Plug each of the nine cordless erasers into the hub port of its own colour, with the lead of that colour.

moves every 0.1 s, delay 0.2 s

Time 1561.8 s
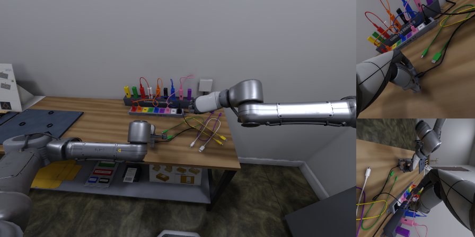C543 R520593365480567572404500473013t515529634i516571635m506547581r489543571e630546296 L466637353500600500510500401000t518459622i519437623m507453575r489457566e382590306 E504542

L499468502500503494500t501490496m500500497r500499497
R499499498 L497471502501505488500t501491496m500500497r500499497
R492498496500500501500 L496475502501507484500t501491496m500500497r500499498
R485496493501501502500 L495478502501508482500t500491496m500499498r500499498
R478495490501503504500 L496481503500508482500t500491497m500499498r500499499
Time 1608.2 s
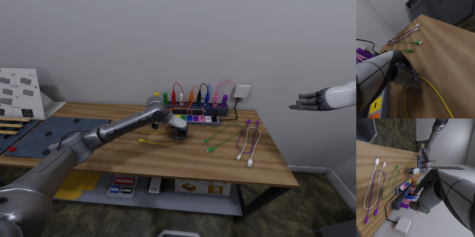C543 R612574346480567571404500473013t515530634i516572635m507547581r489543572e650523235 L501639359500600500400500503000t519454624i519442624m507452570r489455561e404601315 E504542

hold
Lt501496497i501503497m499500501r500500502
Lt499505499i500496499m499499504r500501506
Lt498512499i499490500m500501504r500502509
Lt498513499i499489500m500501508
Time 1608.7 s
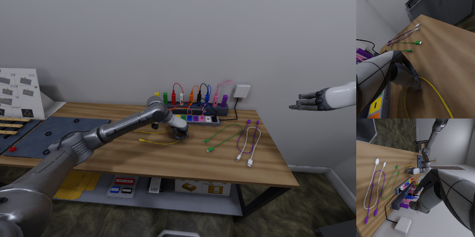C543 R612574346480567571404500473013t515530634i516572635m507547581r489543572e650523235 L501639359500600500400500503000t519455623i519441623m507452571r489455564e404601315 E504542

Lt499509500i499493500
Lm500500505
Lr500500501
hold
L499495499
L499488499
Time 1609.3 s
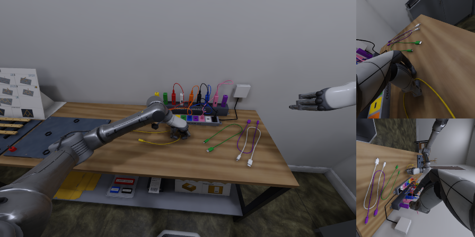C543 R612574346480567571404500473013t515530634i516572635m507547581r489543572e650523235 L501639359500600500400500503010t517468622i518430624m507453580r489457571e404601315 E504542

L499476499
L499466499
L499463500
L499467499
L500478499
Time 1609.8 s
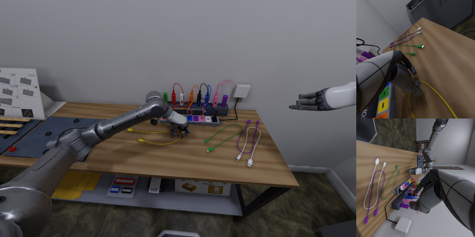C543 R612574346480567571404500472013t515530634i516572635m507547581r489543572e650523235 L501627359500600500400500503010t517468622i518430624m507453580r489457572e403595318 E504542

hold
hold
hold
R485501500t500499500i500501500 L486497502500498500500t500501500i500499500
R470503500 L472494505500495500500t500502500i500498500
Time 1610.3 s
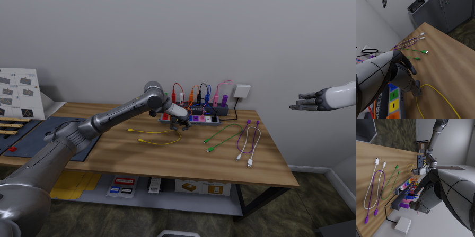C543 R612574346480567571404500473013t515530634i516572635m507547581r489543572e650523235 L501621359500600500400500503010t517468622i518430624m507453580r489457572e403592319 E504542

R453506501 L458492508500491499500t500502500
R445507501 L450491510500488499500
R441508502 L446491511500485500500
R441508502 L447492511500484500500
R441509502 L449493511500483500500
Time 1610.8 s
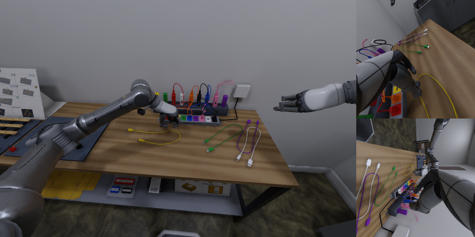C543 R590578348480568571404500473014t515529634i516573635m507547581r489543572e650525240 L481618364501600500401501486013t516470622i518429624m507453580r489457572e388589312 E504542

R441509502 L450493510500482500500
R440509502 L453495509500481501500
R440509501 L456497509500481501500
R441509502e489504544 L461498508500481500500
R440508501e487512548 L464498507500481500500
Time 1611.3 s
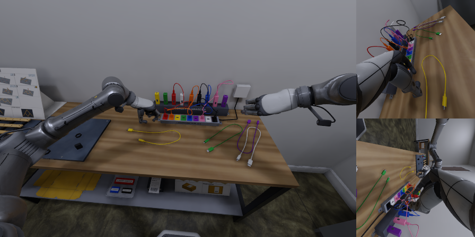C543 R563583349480568571404500473014t515529634i516573635m507547581r489543572e649528257 L459615369500600500409501458013t516470622i518428624m507453580r489457572e373586299 E504542

R439508501e486526551 L467500507500481500500
R440509500e484539552 L469501507500481501500
R442510502 L472502505500481501500
R442510503 L474502505500481500500
R441509503 L477505504500481500500
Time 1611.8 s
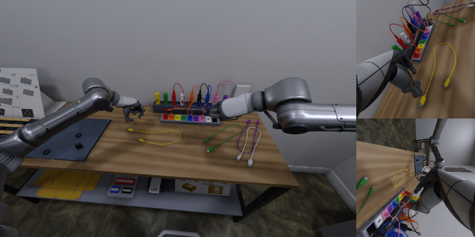C543 R530588350480568571404500472014t515529634i516573635m507547581r489543572e640541282 L440615373500600500431500428013t516470622i518428624m507453580r489457572e366584290 E504542

R443509502 L478506504500481500500
R451508502 L480507503500481501500
R461506502 L483508502500481501500
R472504501 L487511502501481501500
R481503500 L489514501501482500500
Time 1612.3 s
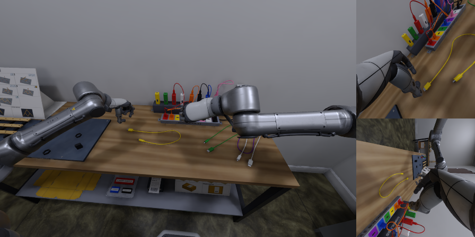C543 R504592351480568571404500472014t515529634i516573635m507547581r489543572e623557304 L429619375501600499459500409013t516470622i518428624m507453580r489457572e364587285 E504542

R490501499 L493515501500486500500
L496515500500491501500
L499509500500495501500
hold
L501499499
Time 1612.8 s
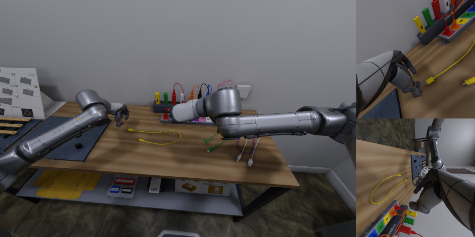C543 R498593351480567571404500473014t515529634i516573635m507547581r489543572e618561308 L425626376501600500480500402013t516470622i518428624m507453580r489457572e365593283 E504542

hold
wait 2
R502500499 L502498499
R503500499
hold
hold
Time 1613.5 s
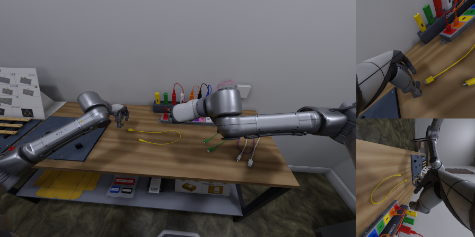C543 R499594352480567571404500472014t515529634i516573635m507547581r489543572e618561307 L426626376500600500480500402013t516470622i518428624m507453580r489457572e366594283 E504542

L501499499
hold
L504505497
L510517495500499500500
L512526494500498501500
L507526496
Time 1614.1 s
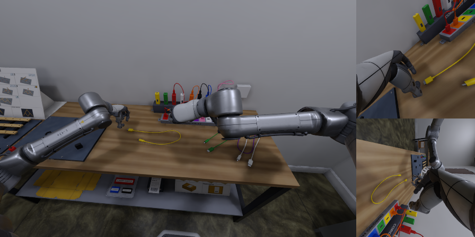C543 R499594352480567571404500472014t515529634i516573635m507547581r489543572e618561307 L427629375501600500481500402013t516470622i518428624m507453580r489457572e367596283 E504542

L502520498
L501514499
L500508499
L500503499
L500501499i499500500
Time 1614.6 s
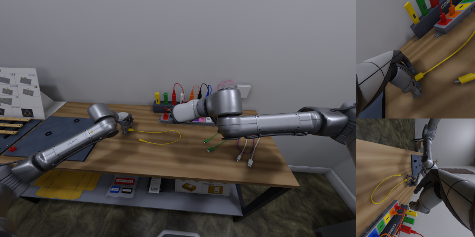C543 R499593352480567571404500472014t515529634i516573635m507547581r489543572e618561307 L429639375500600500482500402013t516470622i518429624m507453580r489457572e369602281 E504542

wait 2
Lt501496500i500503501
Lt501495500i501504501
L500500499500500500500t501495500
Lt501495500i501505500
Lt501495500i500505500
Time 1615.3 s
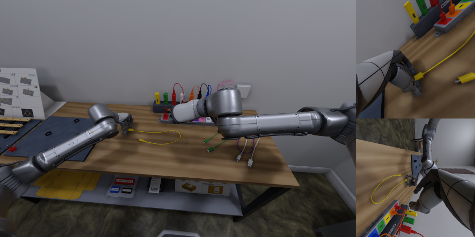C543 R499594352480567571404500472014t515529634i516573635m507547581r489543572e618561307 L429639375500600500482500402008t517466622i518431624m507453580r489457572e369602281 E504542

Lt500499500i499500500
Lt500494498i500505498m500500499r500500499
Lt501489495i502511495m500500496r500500497
Lt501485494i503515493
L501500499t501486494m500500496r500500497
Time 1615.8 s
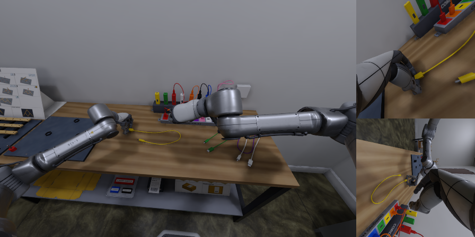C543 R499594352480567571404500472014t515529634i516573635m507547581r489543572e618561307 L429639375500600500482500402003t517463622i518434623m507453580r489457571e369602281 E504542

L501497499t501485495m500500497r500500497
L501491499t501485495m500500497r500500497
L502481498t501485495m500500497r500500497
L505472497t501486495m500500497r500499497
L507468496499502497500t501486495m500500497r500499497
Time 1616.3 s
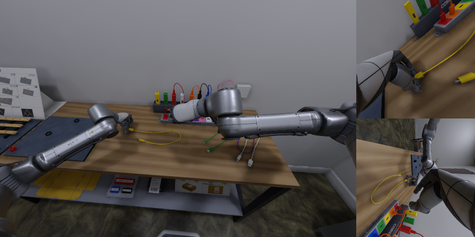C543 R499594352480567571404500472014t515529634i516573635m507547581r489543572e618561307 L429637375500600500482500402002t518462622i519435623m507453573r489456566e369600282 E504542

L508471496498506490500t501486495m500500497r500499497
L508475496497510485500t501486495m500499497
L508479496495511484500t501486495r500499498
L510481496495511484500t501486495m500499499
L511482496494511483500t501486495r499498499
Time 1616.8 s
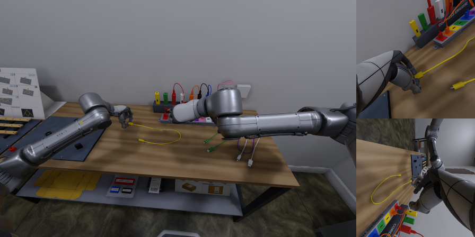C543 R499593352480567571404500472014t515529634i516573635m507547581r489543572e618561307 L433624373514599496472500404002t518462622i519435623m507452568r489455561e365594282 E504542

R500499497501499500500 L512485495493511483500t501486495
R498497494502498501500 L512485495493511484500t501486495
R496496492503497502500 L513486495493511485500t501486495
R495495490504496502500 L514487495492511485500t501486495
R495495489505495502500 L516489495491511485500t501486494
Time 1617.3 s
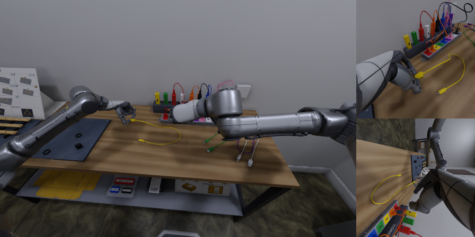C543 R498593350478566572404500471014t515529634i516573635m507547581r489543572e619562307 L440616370538590481454500411002t518462622i519435623m507452568r488453560e365591284 E504542

R495495490505495502500 L517489495490511485500t501486494
R496495490505495502500 L519489494490511486500t501486495
R496495490505495502500 L520490493490511487500t501486495
R496496490505494503500 L521491493489511487500t501486495
R495496491505494503500 L522492493488511488500t501486495
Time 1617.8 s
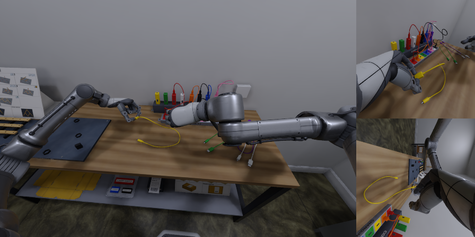C543 R495590345469558575407500462014t515529634i516573635m507547581r489543572e619564306 L450609367554571456436500423003t518462622i519435623m507452568r488453560e371594291 E504542

R496496491505495502500 L524492492488511488500t501486495
R495495490505495502500 L527492491488511489500t501486495
R495495489505495502500 L529492490487511489500t501485494
R495495489505495502500 L532492489486511490500t501485494
R495495490504495502500 L532493489488510491500t501486495
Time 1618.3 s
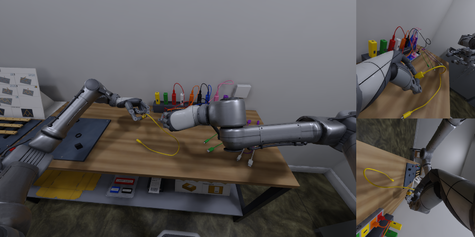C543 R492588342461551576411500454014t515529634i516573635m507547581r489543572e620567305 L461605362556550434424500435002t518462622i519435623m507452568r488453560e383599301 E504542

R495495490503496502500 L530494489490508492500t501486495
R495495492 L524496490492506494500t501486495
R496496493501499500500 L519497492494504496500t501485494
R497497495 L513497495496503498500t501485494
Lt501486494
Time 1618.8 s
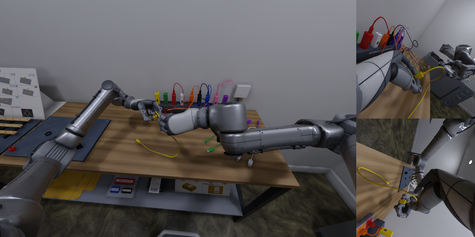C543 R489586337455546576414500449014t515529634i516573635m507547581r489543572e618569305 L474602357551529419415500447002t518462622i519435623m507452568r488453560e393603306 E504542

R500499498 Lt501486495
Lt501486495
Lt501486495
Lt501485494
Lt501485494
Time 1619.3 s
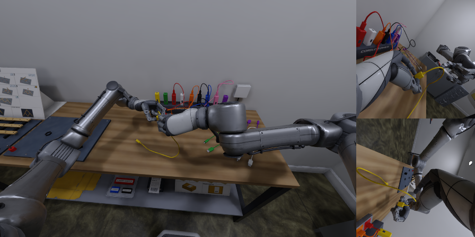C543 R488585336454546576414500449014t515529634i516573635m507547581r489543572e618569306 L477601356549526417414500449002t518462622i519435623m507452568r488453560e394603307 E504542

Lt501486494
Lt501486495
Lt501486495
Lt501486495
Lt501485494
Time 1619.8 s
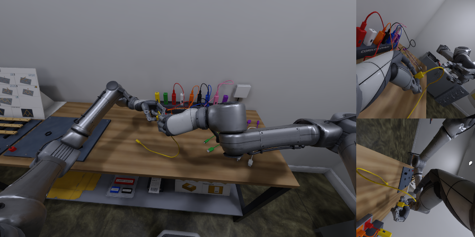C543 R488586336454546576414500449014t515529634i516573635m507547581r489543572e618569306 L477601356549526417414500449002t518462622i519435623m507452568r488453560e394603307 E504542

Lt501485494
Lt501486494
Lt501486495
Lt501486495
Lt501486495
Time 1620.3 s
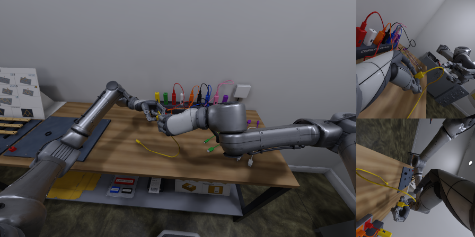C543 R488586336454546576414500449014t515529634i516573635m507547581r489543572e618569306 L477601356549526417414500449003t518462622i519434623m507452568r488453560e394603307 E504542

Lt501485494
R498501503 Lt501485494
R494506510 Lt501486494
R489511518 Lt501486494
R485515524 Lt501486495
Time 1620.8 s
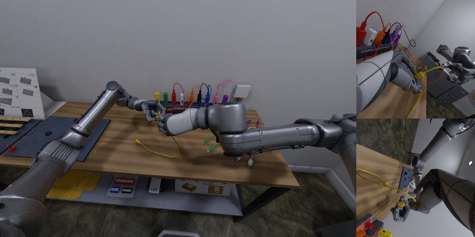C543 R487586338454546576414500449014t515529634i516573635m507547581r489543572e617569307 L477601356549526417414500449002t518462622i519434623m507452568r488453560e394603307 E504542

R484515525 Lt501486495
R487513522 Lt501486495
R490509517 Lt501485494
R493507512 Lt501485494
R495505509 Lt501486494
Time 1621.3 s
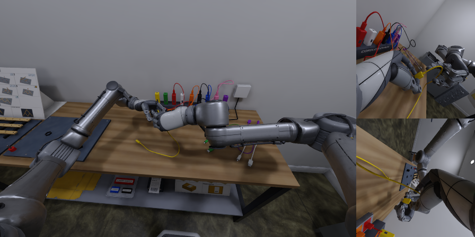C543 R480594350454546576414500449014t515529634i516573635m507547581r489543572e610573311 L477601356549526417414500449002t518462622i519434623m507452568r488453560e394603307 E504542

R496504507 Lt501486495
R497502504m500501499 Lt501486495
R499501501 Lt501486495
Lt501486495
Rr500500499 Lt501486495
